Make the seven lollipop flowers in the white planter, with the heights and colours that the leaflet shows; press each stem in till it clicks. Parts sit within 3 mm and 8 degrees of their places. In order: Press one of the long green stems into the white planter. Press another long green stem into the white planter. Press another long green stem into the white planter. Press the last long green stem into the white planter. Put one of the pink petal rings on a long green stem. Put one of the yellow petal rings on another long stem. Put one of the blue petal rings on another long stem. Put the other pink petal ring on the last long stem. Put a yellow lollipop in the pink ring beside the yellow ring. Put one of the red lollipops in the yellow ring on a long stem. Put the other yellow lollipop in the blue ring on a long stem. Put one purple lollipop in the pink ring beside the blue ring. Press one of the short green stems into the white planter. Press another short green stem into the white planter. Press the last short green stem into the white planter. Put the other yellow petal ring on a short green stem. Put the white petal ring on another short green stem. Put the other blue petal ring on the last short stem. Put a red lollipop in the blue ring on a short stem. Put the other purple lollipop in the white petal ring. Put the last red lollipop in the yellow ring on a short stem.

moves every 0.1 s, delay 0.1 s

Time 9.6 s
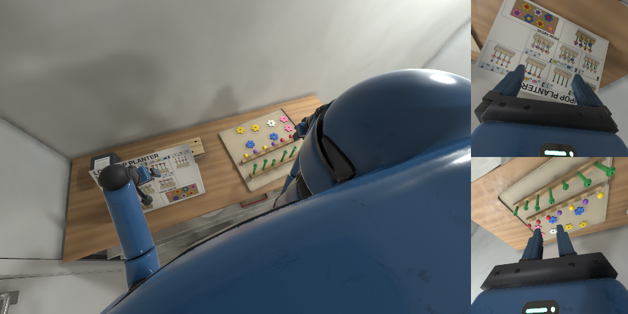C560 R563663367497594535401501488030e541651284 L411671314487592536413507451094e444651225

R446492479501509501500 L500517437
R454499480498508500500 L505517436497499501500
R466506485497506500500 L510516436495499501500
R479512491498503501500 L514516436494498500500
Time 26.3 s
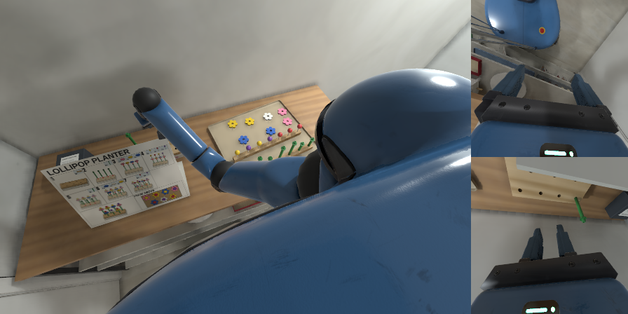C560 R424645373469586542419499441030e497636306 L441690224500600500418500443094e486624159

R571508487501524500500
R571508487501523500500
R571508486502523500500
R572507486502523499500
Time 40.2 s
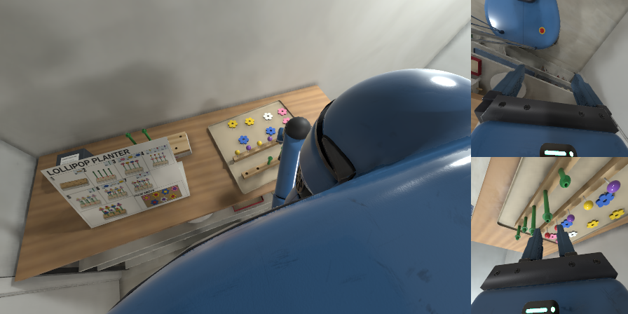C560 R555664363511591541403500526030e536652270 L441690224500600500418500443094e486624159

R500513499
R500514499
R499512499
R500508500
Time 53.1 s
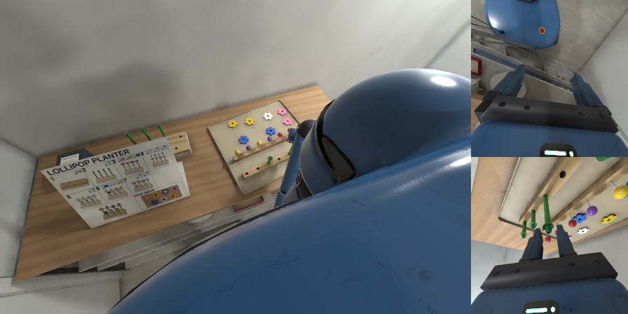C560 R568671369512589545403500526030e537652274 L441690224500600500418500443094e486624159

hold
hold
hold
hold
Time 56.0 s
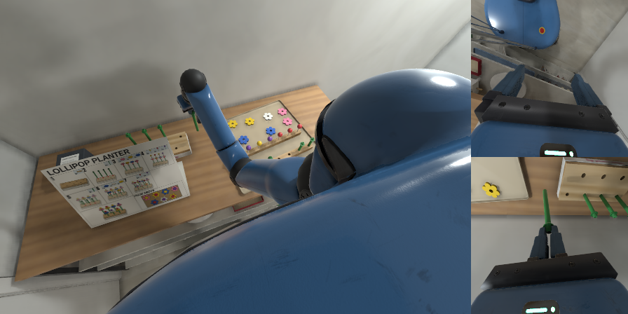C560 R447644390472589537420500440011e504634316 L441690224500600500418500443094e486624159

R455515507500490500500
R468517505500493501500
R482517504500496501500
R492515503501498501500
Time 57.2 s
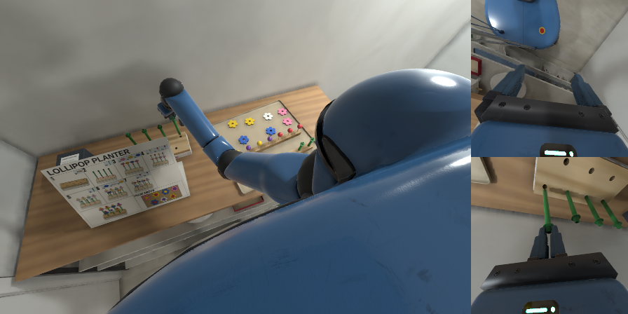C560 R428656393467588533429500429011e498631317 L441690224500600500418500443094e486624159

hold
R500505499
R501510497
R501511498
R500508499
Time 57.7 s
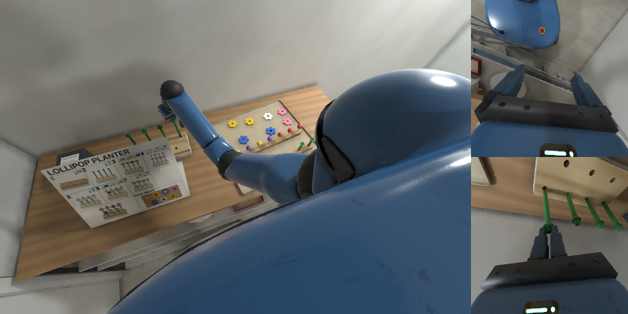C560 R429659392467589533429500429011e499632316 L441690224500600500418500443094e486624159

R500507500
R500508501
R500509501
R501512500
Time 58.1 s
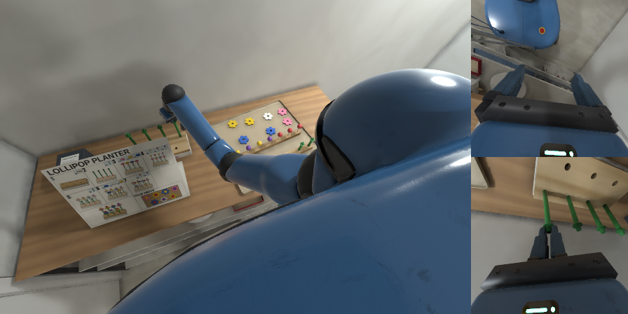C560 R428662393467588533429500429011e499632316 L441690224500600500418500443094e486624159

R501514500
R501514500
R501514500
R500509500
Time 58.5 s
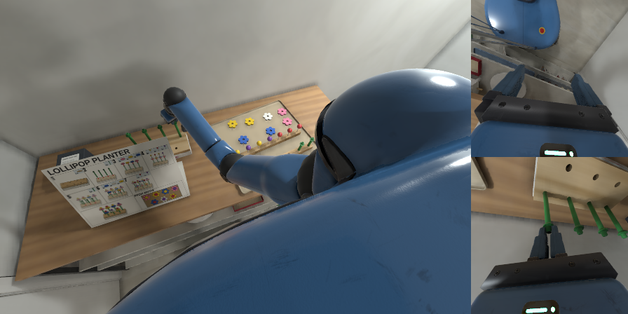C560 R428665393466588534429500429011e500633316 L440690225500600500418500443094e485624159

R500504500
R500500500
R500498500
hold
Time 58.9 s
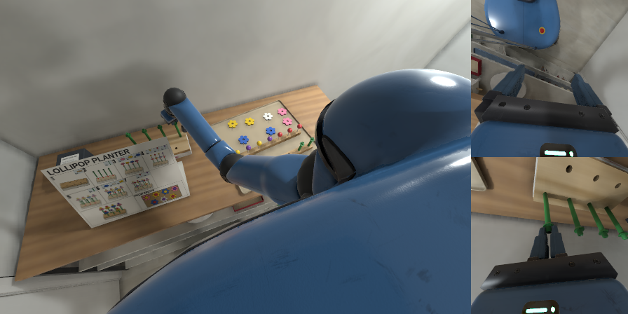C560 R429664393467588533429500429011e500633316 L441690224500600500418500443094e486624159

hold
hold
R501498500500500500540
R500498500500500500540
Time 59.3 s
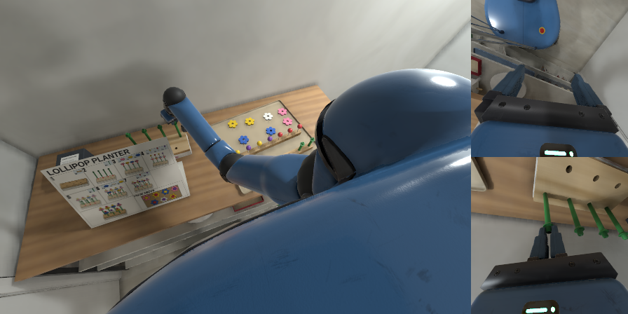C560 R429664393467588533429500429011e500633316 L441690224500600500418500443094e486624158

R500498500500500500540
R500498500500500500540
R501500499500500500540
R501501499500500500532
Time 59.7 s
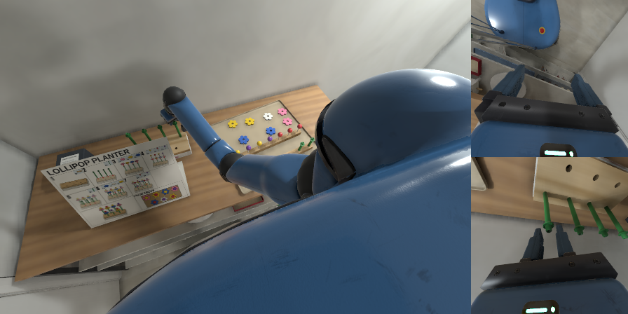C560 R429664393467588533429500429042e500632316 L441690224500600500418500443094e486624159

hold
hold
hold
hold
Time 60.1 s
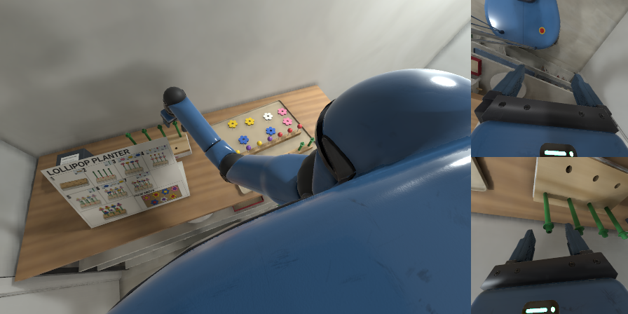C560 R429664393467588533429500429067e500633316 L441690224500600500418500443094e486624159

R500496500
R500491500
R504485501500501500500
R513480503500504500500
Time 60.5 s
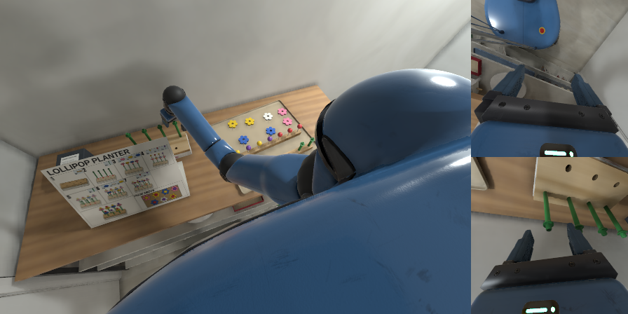C560 R429661393467588533429500429067e500632316 L441690224500600500418500443094e486624159

R528480508500508500500
R546485512500514500500
R559492515501518500500
R566499516501520501500
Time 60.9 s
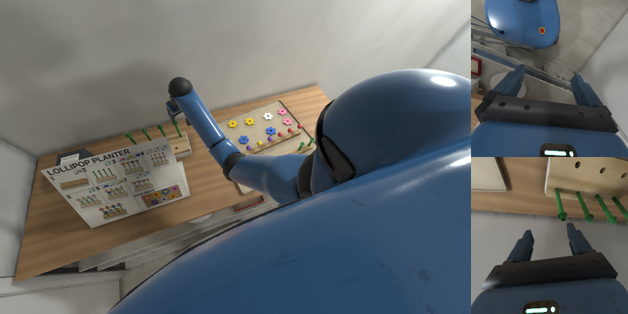C560 R444654397472588538419500442067e506636316 L441690224500600500418500443094e486624159

R569506517501521501500
R569511518501521500500
R569515517501521499500
R568517516501521500500
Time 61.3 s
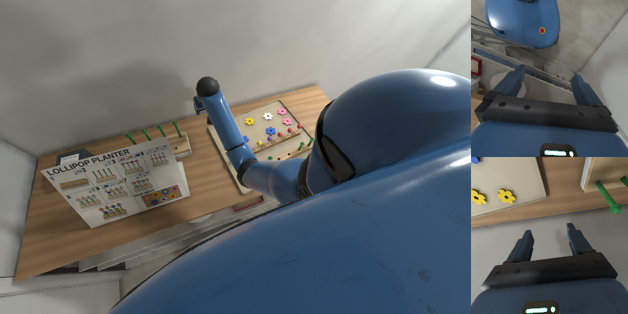C560 R474657404485587546405500469067e518641312 L441690224500600500418500443094e486624159

R568517516501521500500
R569516516501521499500
R569516516502521499500
R569516516502522499500
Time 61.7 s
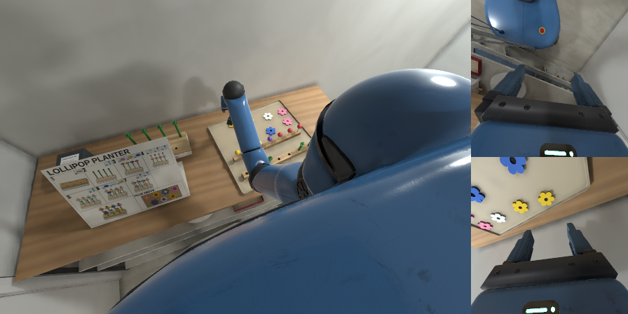C560 R504664411500587550400500501067e527644310 L441690224500600500418500443094e486624159

R569515515501522500500
R569515515501521500500
R567517515501520499500
R567519515501520498500
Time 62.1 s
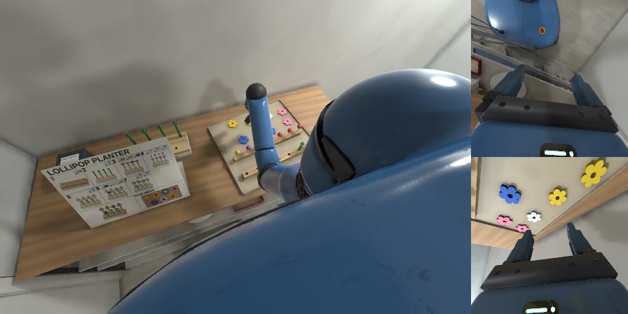C560 R535672417516586549406499533067e534643313 L441690224500600500418500443094e486624159

R566522514501519499500
R563524513502518499500
R556525512502516499500
R546525510501513499500
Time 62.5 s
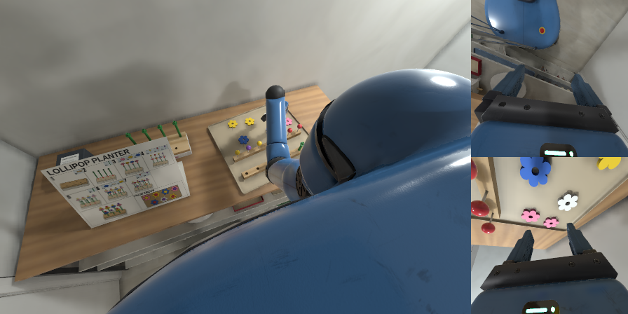C560 R563682423531585543419500558067e541640319 L441690224500600500418500443094e486624159

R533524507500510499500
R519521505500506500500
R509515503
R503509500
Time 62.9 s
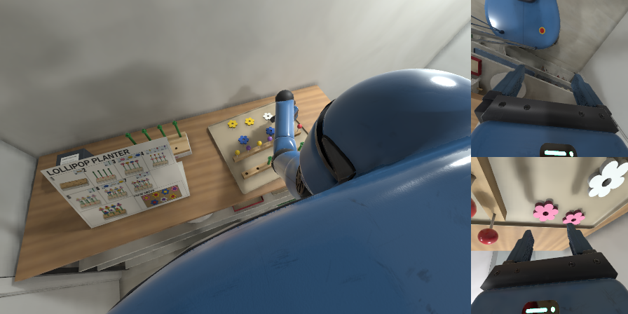C560 R576692426536585539427500568067e544637324 L441690224500600500418500443094e486624158

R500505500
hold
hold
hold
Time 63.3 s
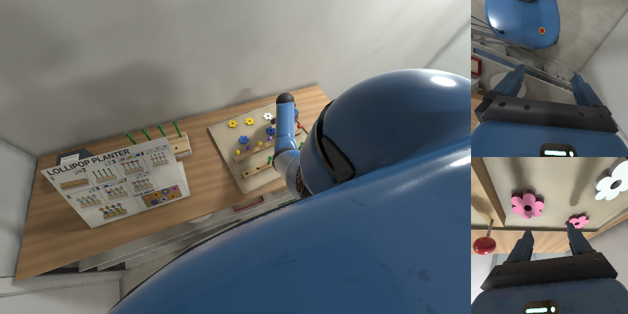C560 R576694426536585539427500568067e544637324 L441690224500600500418500443094e486624159

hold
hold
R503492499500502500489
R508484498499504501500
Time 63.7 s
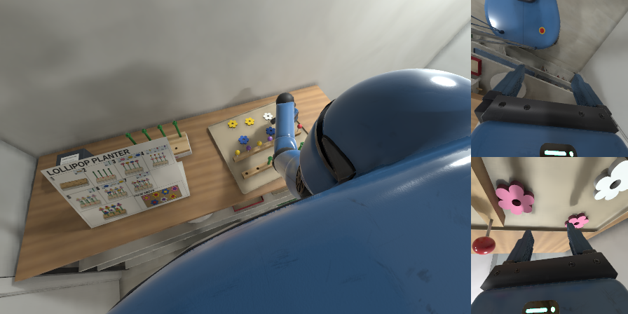C560 R576694426536585539426500568067e544637324 L441690224500600500418500443094e486624159

R521478496498508502500
R536474493496513504500
R550478489495518506500
R558485488494522508500
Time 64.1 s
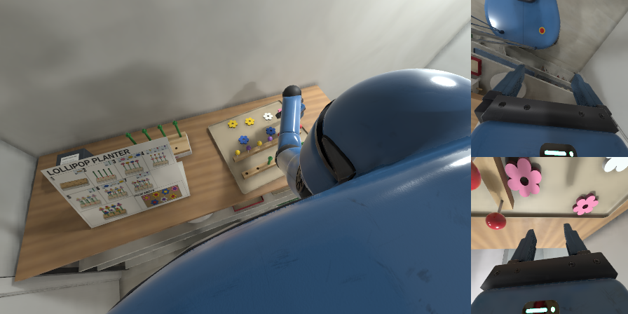C560 R588684424538588530438500579056e550632329 L441690224500600500418500443094e486624159

R555497489495521508500
R545505491496517507500
R530512493498512504500
R516514496499507502500
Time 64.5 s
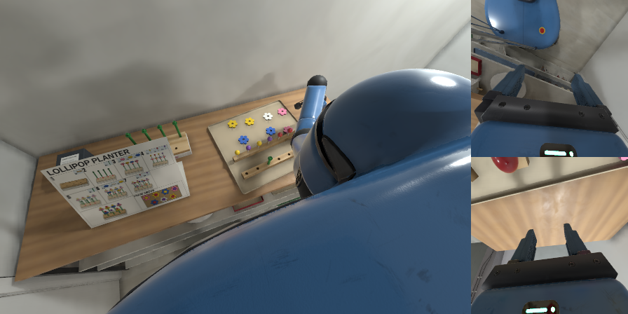C560 R610683419534593513463500593056e562622337 L440690224500600500418500443094e486624159

R505510498
R501503500
R500500500500500500500
hold
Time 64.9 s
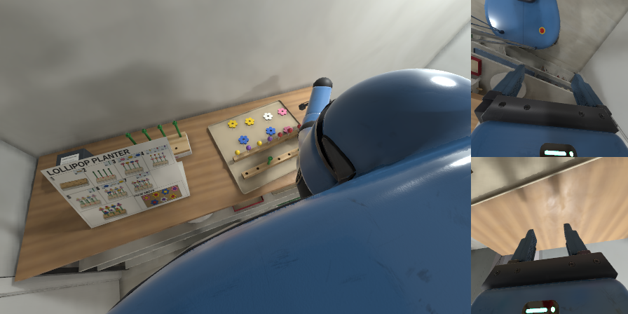C560 R612687418533594511467500594056e563620338 L441690224500600500418500443094e486624159

B500500501
B498501510
B496502526
B493503543
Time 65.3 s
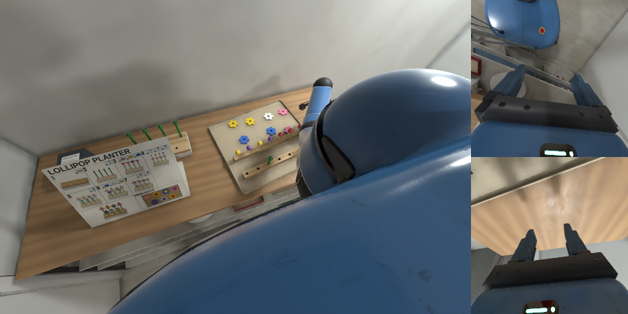C561 R612687418533594511467500594056e561620338 L440690224500600500418500443094e486624157

B491503554
B489504561
B489504561
B491503554
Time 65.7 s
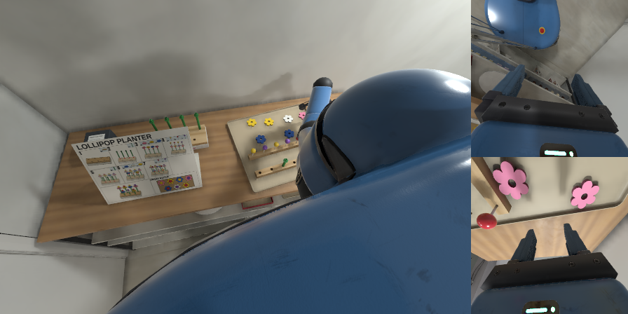C560 R612687418533594511467500594056e561620339 L441690224500600500418500443094e488624158

B493502542
B496502526
hold
hold
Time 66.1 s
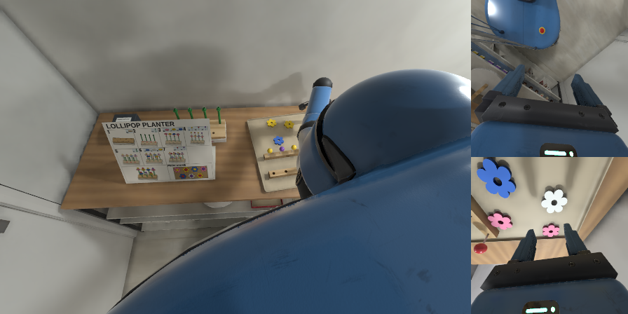C560 R612687418533594511467500594056e563620339 L441690224500600500418500443094e486624159

hold
hold
hold
R501493497500501500500
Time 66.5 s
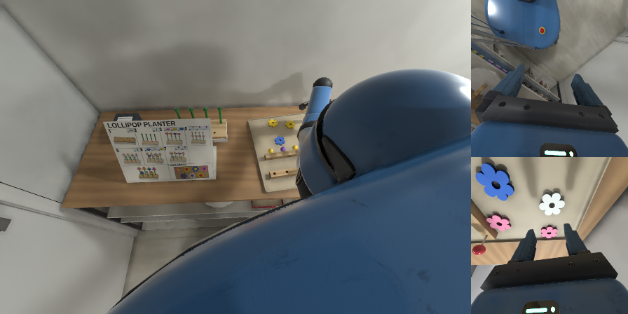C560 R612687418533594511467500594056e563620338 L441690224500600500418500443094e486624158

R503488493500502501500
R507487483499506503500
R512490471498510504500
R517499461499513505500
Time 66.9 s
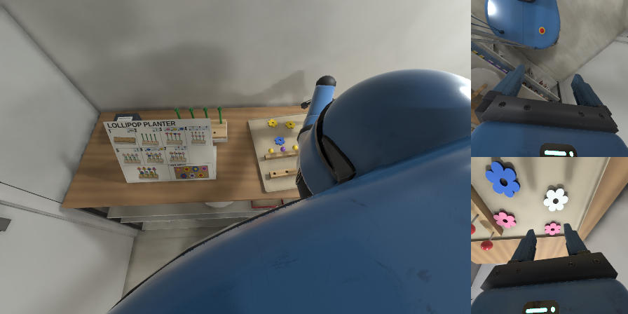C560 R615682413531595509473500596056e564624334 L441690224500600500418500443094e486624158

R519510456499515507500
R517518460499514506500
R512522470499511504500
R507522481499507503500
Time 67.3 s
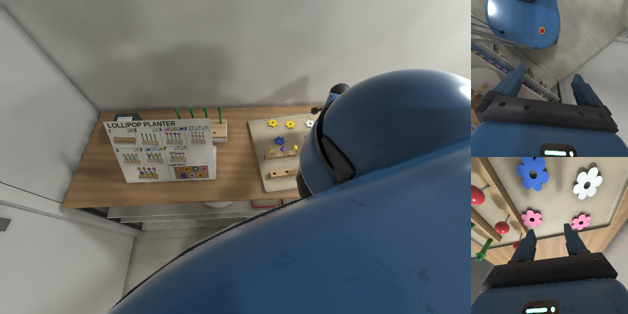C560 R622687396524597502493500600056e567630325 L441690224500600500418500443094e486624159

R504518490500504502500
R502512496
R500507499
R500503500
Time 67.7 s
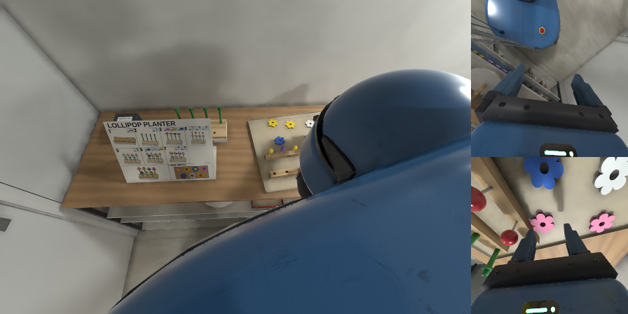C560 R624694392521598501498500600056e568630324 L441690224500600500418500443094e486624158

hold
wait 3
R500500500
R500499500500500500511
R500493500500498500500
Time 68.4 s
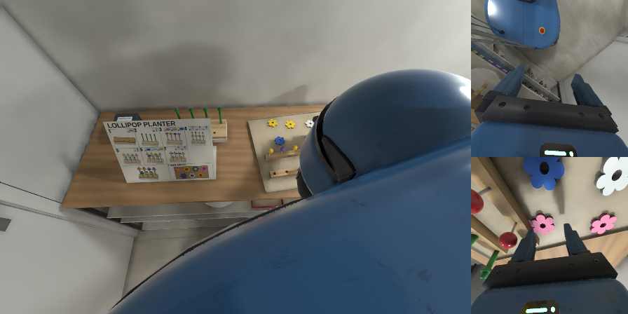C560 R624695392522598501498500600056e568630324 L441690224500600500418500443094e486624159

R500487500500495500500
R499484500500489501500
R499483500499484501500
R499485501499480501500
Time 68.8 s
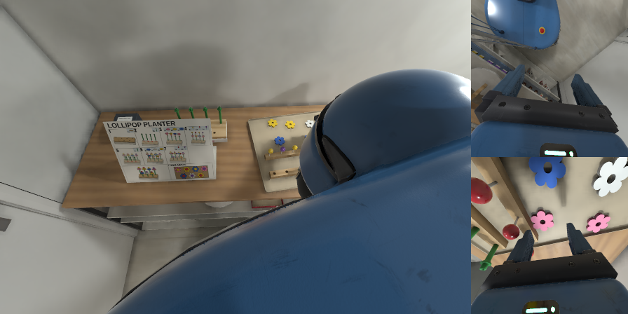C560 R623690392521598503486500599067e568631322 L441690224500600500418500443094e486624159

R499488501500476501500
R498492500500474501500
R498495500499473502500
R498497500499473502500
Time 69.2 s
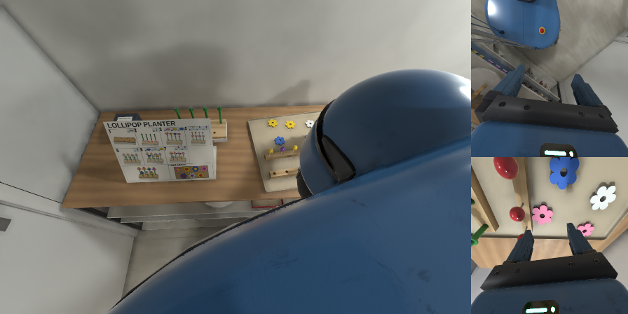C560 R622685392517598509451500587067e568633320 L441690224500600500418500443094e486624159

R499498500499474501500
R500499499499474501500
R500499498499473501500
R501501497499473501500
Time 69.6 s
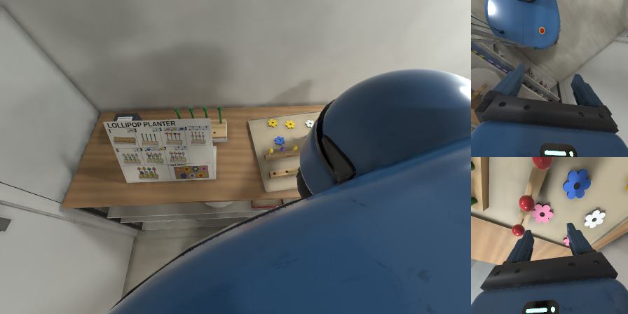C560 R622684392510599513421500561067e570633319 L441690224500600500418500443094e486624159

R502503496498474501500
R502505496498474500500
R502508496499475500500
R502512496499479500500
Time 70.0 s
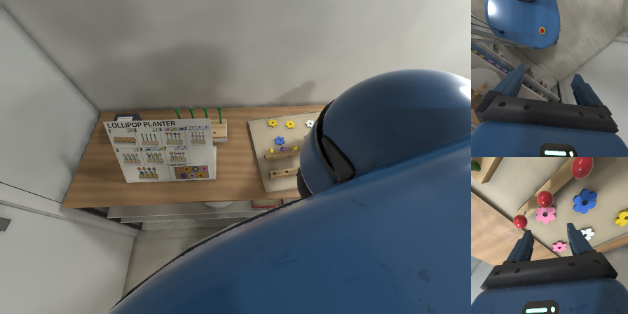C560 R623686390504599514403500525067e572632319 L441690224500600500418500443094e486624159

R502514497499483500500
R502515497499487500500
R502515498500492500500
R500512499500496500500
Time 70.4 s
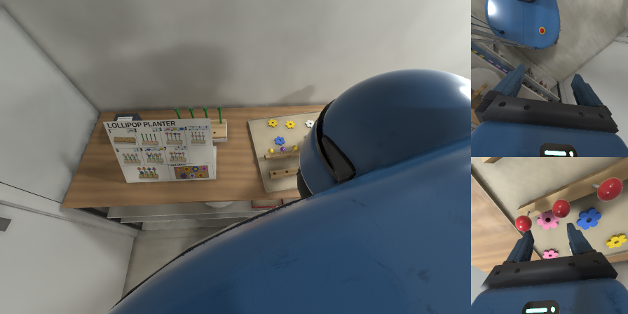C560 R624692389500599513400500503067e573631319 L441690224500600500418500443094e486624159

R499507500
R500503500
hold
R500500500
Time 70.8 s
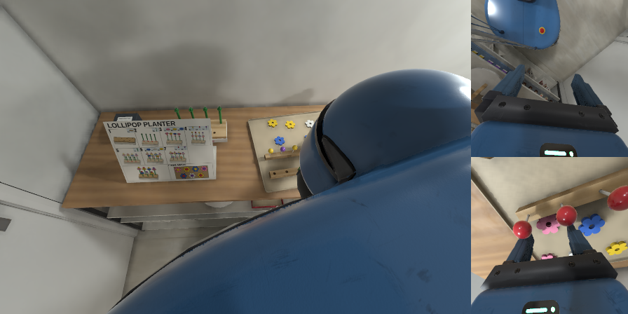C560 R624695389500599513400500499067e574631319 L441690224500600500418500443094e486624159

hold
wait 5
R500501500
R500503501
R500508501
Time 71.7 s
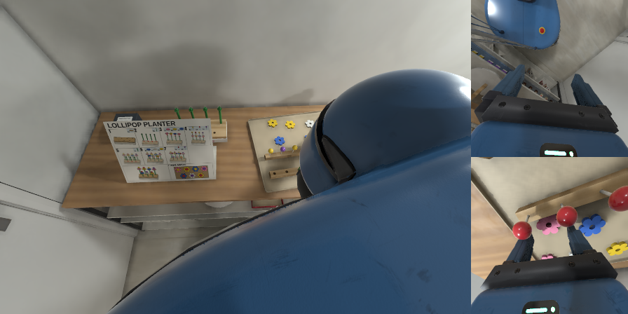C560 R624696389500599513400500499067e574631319 L441690224500600500418500443094e486624159

R500512500
R500513499
R500512499
R500509500
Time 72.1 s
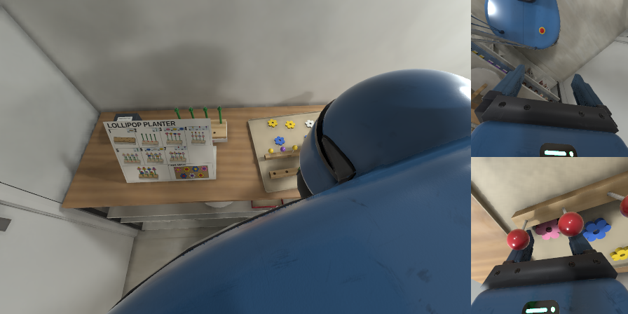C560 R624702389500599513400500499067e574630320 L441690224500600500418500443094e486624159

R500505500
hold
R500500500
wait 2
R500500500500500500460
R500500500500500500460
R500499500500500500460
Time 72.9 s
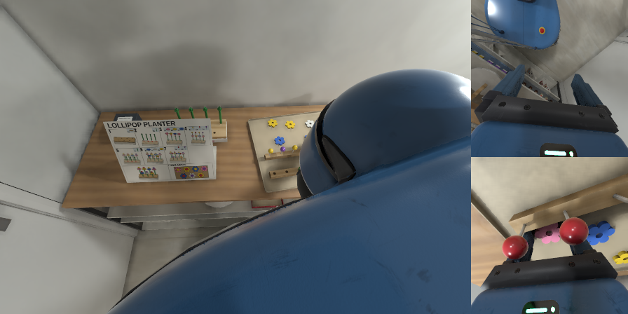C560 R624703389500599513400500499067e574630320 L441690224500600500418500443094e486624159

hold
R500500500500500500460
R500500500500500500490
R500499500500500500490
R500496500500500500490
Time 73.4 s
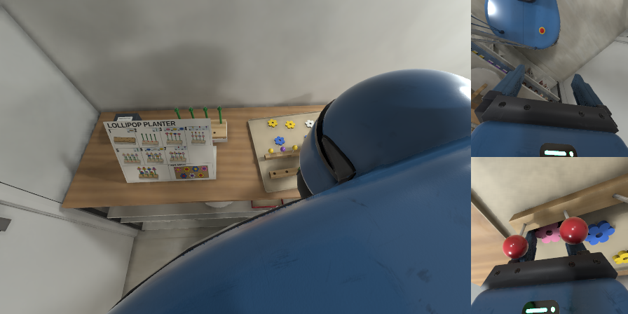C560 R624703389500599513400500499055e574630320 L441690224500600500418500443094e486624159

R499491500
R493484501500499500500
R486477504500498500500
R472473507500496500500
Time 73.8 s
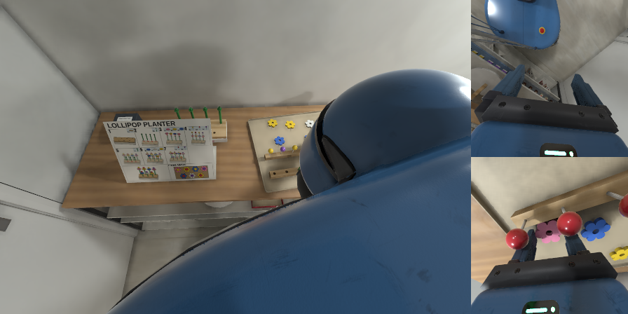C560 R622698389500599513400500498055e572632319 L441690224500600500418500443094e485624159

R459471510500494500500
R449472513500493501500
R443473515499492501500
R439475515499491500500
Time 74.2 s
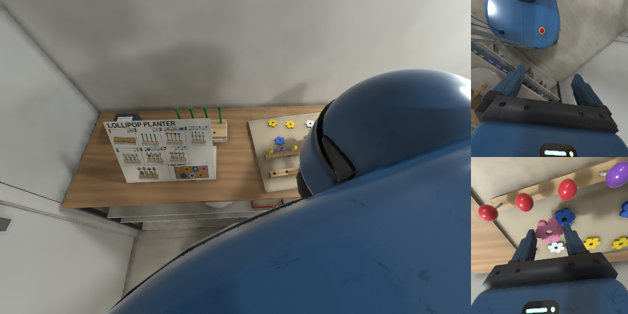C560 R604685394499599514401500489055e562636318 L441690224500600500418500443094e486624159

R438476515500491500500
R438478516500491501500
R438480516500490501500
R437480516501490501500
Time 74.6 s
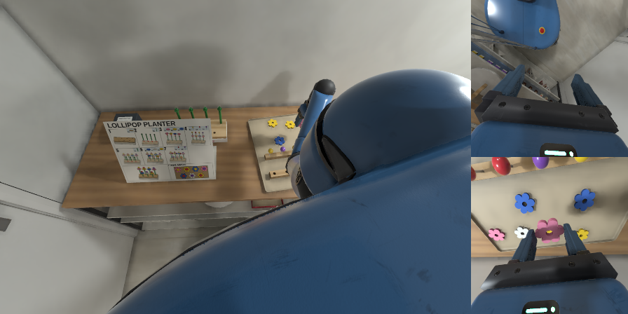C560 R577675401498599513403501476055e552637321 L441690224500600500418500443094e486624159

R437481516501490501500
R437481516500490501500
R437481516500490501500
R438480515500490501500
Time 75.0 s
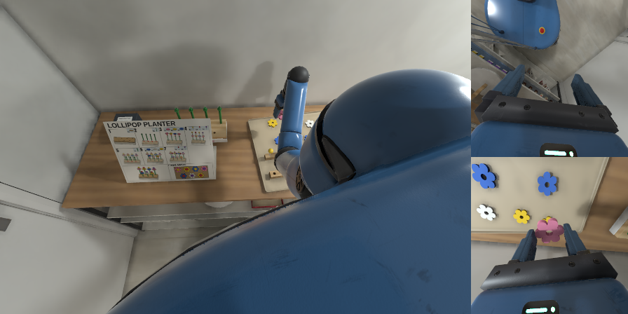C560 R549666408495599513408501461055e542635327 L441690224500600500418500443094e486624159

R438480514500490501500
R438479515501490501500
R439478514501490501500
R439477514500490500500
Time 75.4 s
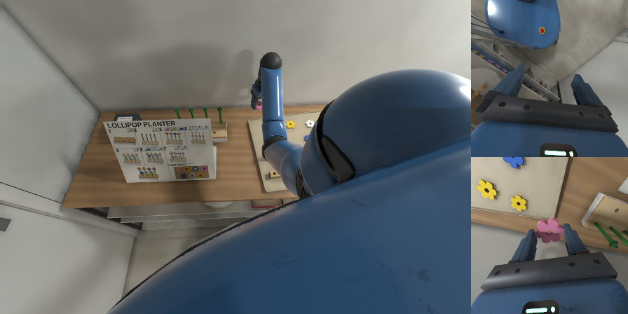C560 R522658415492599513415500448055e531629334 L441690224500600500418500443094e486624159

R439478514500490500500
R438480513500490500500
R438483513500490500500
R438488513500489500500
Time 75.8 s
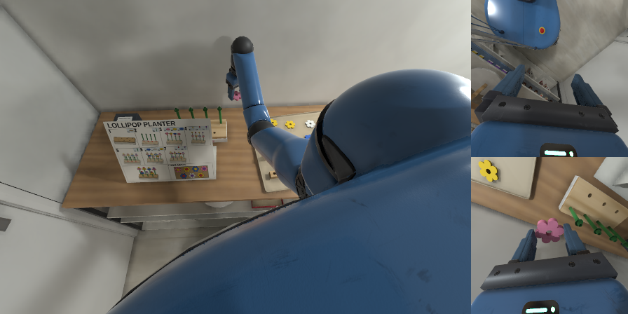C560 R494649421491599511424500435055e517617343 L441690224500600500418500443094e486624158

R440494512500490500500
R448501510500491500500
R459508508500492500500
R474513506500495501500
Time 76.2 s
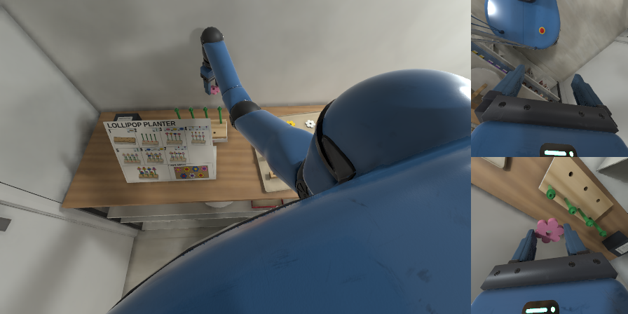C560 R470647426491599508434500425055e505602349 L441690224500600500418500443094e486624159

R486515503500498501500
R495510501
hold
R501500500501500500500
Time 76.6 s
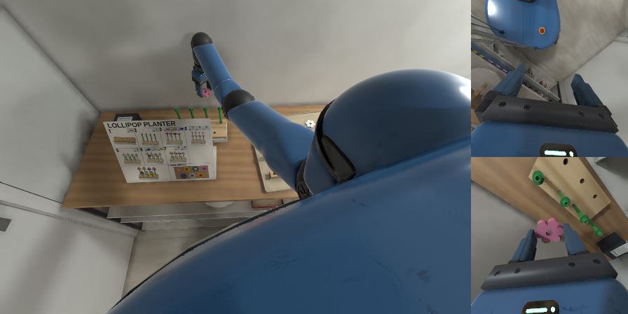C560 R464652427490599508437500423055e503599349 L441690224500600500418500443094e486624158

hold
R500500500
B500500502
B498500511
